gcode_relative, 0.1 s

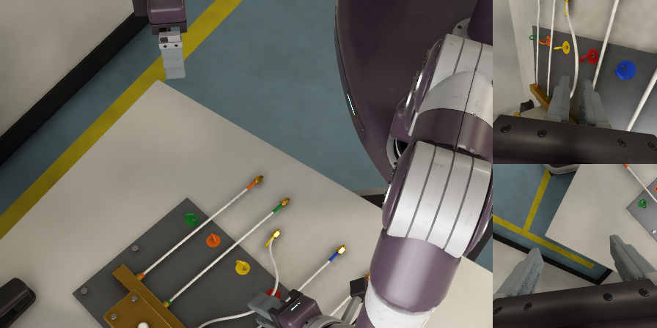R 413 -15 211, 0 0 -100, 0 100 0, 94. L 316 350 44, 47 -60 -65, -35 54 -76, 18. Base. Camera 375 698 1008, -5 -52 -85, -99 10 0

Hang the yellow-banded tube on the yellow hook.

T2 G91 G1 X0.1 Y-0.4 Z-0.4
